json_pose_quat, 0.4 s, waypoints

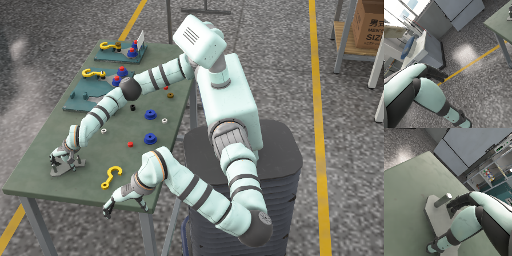R 661 -41 812, 1 0 -100, 90 -44 1, 74, tips 12 -4 105, 18 83 105, 3 83 105. L 391 428 1088, 0 0 -100, -100 0 0, 81, tips 13 10 103, 18 -89 104, 3 -89 105. Base. Camera 289 1173 2022, -8 -75 -66, -99 12 -2
{"right": {"position": [0.661, -0.041, 0.812], "rotation": [0.004, 0.849, 0.528, 0.002], "gripper": 0.074, "thumb": [0.012, -0.004, 0.105], "index": [0.018, 0.083, 0.105], "middle": [0.003, 0.083, 0.105]}, "left": {"position": [0.391, 0.428, 1.088], "rotation": [0.001, 0.707, -0.707, 0.000], "gripper": 0.081, "thumb": [0.013, 0.010, 0.103], "index": [0.018, -0.089, 0.104], "middle": [0.003, -0.089, 0.105]}, "base": [0.000, 0.000, 0.000]}

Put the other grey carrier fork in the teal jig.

{"right": {"position": [0.661, -0.041, 0.810], "rotation": [0.000, 0.852, 0.523, 0.003], "gripper": 0.063, "thumb": [0.013, 0.001, 0.105], "index": [0.018, 0.075, 0.105], "middle": [0.003, 0.076, 0.105]}, "left": {"position": [0.392, 0.427, 1.088], "rotation": [0.000, 0.707, -0.707, 0.000]}, "base": [0.000, 0.001, 0.001]}
